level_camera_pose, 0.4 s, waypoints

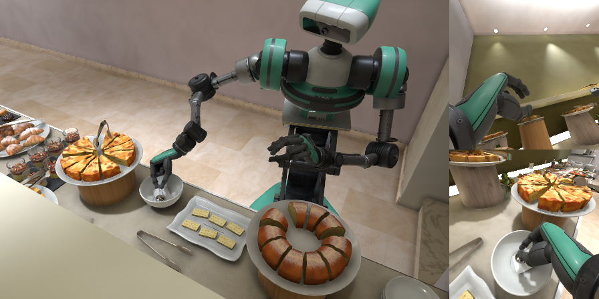R -224 732 770, -11 85 -52, -98 0 19, 0, tips 15 38 124, 17 53 126, 7 45 63, -10 43 56, -22 42 51. L 138 528 679, -93 14 -34, 7 98 20, 21, tips 15 -29 125, 24 -64 126, 7 -65 125, -10 -40 66, -21 -39 59. Camera 809, 0 60 80, 100 0 0
R444683442489585448402500519000t500500500i500500500m500500500r500500500l500500500 L535632420407514466507598520021t500500500i500500500m500500500r500500500l500500500

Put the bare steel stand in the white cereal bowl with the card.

R444683442489585448402500519010t500491500i498511499m500497508r500497508l501498506 Li499500500l499500500
